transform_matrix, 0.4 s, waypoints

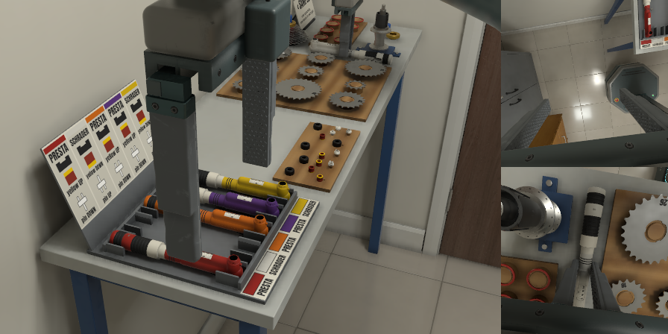R 578 -774 874, 0 0 -100, -1 100 0, 22. L 360 498 1253, 0 0 -100, 0 -100 0, 128. Base. Camera 180 886 1542, 32 -79 -53, -92 -38 1
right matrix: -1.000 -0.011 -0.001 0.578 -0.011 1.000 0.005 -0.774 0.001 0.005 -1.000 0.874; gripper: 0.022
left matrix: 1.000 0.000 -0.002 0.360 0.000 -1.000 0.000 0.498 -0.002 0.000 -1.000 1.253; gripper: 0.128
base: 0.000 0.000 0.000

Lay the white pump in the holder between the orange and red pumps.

right matrix: -1.000 -0.011 -0.001 0.578 -0.011 1.000 0.005 -0.745 0.001 0.005 -1.000 0.935; gripper: 0.000
left matrix: 1.000 0.000 -0.001 0.360 0.000 -1.000 -0.001 0.498 -0.001 0.001 -1.000 1.253
